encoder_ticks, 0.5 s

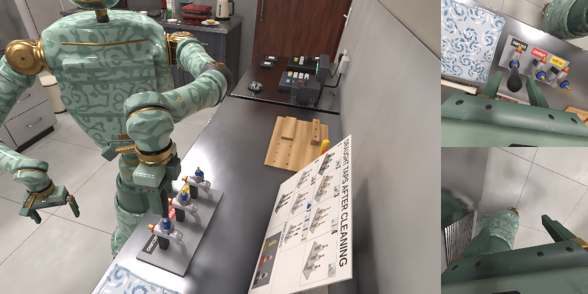R joints 18 46 -45 116 77 -109 84, 327 -250 822, 0 0 -100, 0 -100 0, 110. L joints 96 14 -80 57 128 -123 -30, 589 119 1118, 0 0 -100, -91 42 0, 52. Torso joints 392. Base. Camera 987 142 1561, -76 20 -61, 24 97 2
2255,2577,1539,3367,2924,805,3004,110,3136,2208,1141,2693,3502,646,1712,52,392,0,0,2048

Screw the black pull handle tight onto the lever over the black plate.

2255,2577,1539,3367,2924,805,3004,110,3203,2209,997,2687,3570,748,2435,52,392,0,0,2048
